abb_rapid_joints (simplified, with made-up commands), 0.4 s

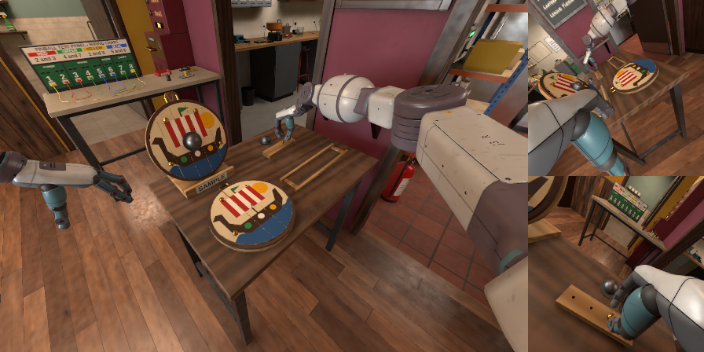R joints 116 41 -105 43 120 -43 -32, 992 -462 886, 1 0 -100, 92 39 1, 19, tips 21 38 153, 29 78 155, 6 77 154. L joints -31 126 44 102 136 -40 -55, 707 238 971, 0 0 -100, -30 96 0, 119, tips 21 14 152, 30 -130 154, 6 -130 154. Torso joints 422. Base. Head -23 41. Camera 219 -33 1383, 70 -29 -65, -39 -92 0
T_ROB_R: MoveAbsJ [116.0,41.1,-105.0,43.2,119.8,-43.3,-31.8], v10, fine, tool0;
T_ROB_R: g_MoveTo 18.8;
T_ROB_R: Set_thumb [21.0,38.2,153.1];
T_ROB_R: Set_index [29.5,77.6,154.6];
T_ROB_R: Set_middle [5.5,77.3,154.4];
T_ROB_L: MoveAbsJ [-30.6,126.4,43.9,102.2,136.4,-39.7,-54.5], v10, fine, tool0;
T_ROB_L: g_MoveTo 119.0;
T_ROB_L: Set_thumb [21.4,13.6,151.9];
T_ROB_L: Set_index [29.9,-129.7,153.6];
T_ROB_L: Set_middle [5.8,-130.2,154.5];
Set_torso [422.0];
Set_base [0.0,0.0,0.0];
Set_head [-22.8,40.8];

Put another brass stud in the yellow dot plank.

T_ROB_R: MoveAbsJ [114.1,40.5,-103.6,41.7,120.2,-43.0,-33.8], v50, fine, tool0;
T_ROB_R: g_MoveTo 18.9;
T_ROB_R: Set_thumb [21.0,38.3,153.1];
T_ROB_R: Set_index [29.9,78.1,154.6];
T_ROB_R: Set_middle [5.5,77.2,154.3];
T_ROB_L: MoveAbsJ [-30.6,126.3,43.9,102.2,136.3,-39.7,-54.5], v10, fine, tool0;
T_ROB_L: Set_thumb [21.4,13.5,151.9];
T_ROB_L: Set_index [29.9,-129.6,153.6];
T_ROB_L: Set_middle [5.8,-130.1,154.5];
Set_base [-0.1,0.0,0.0];
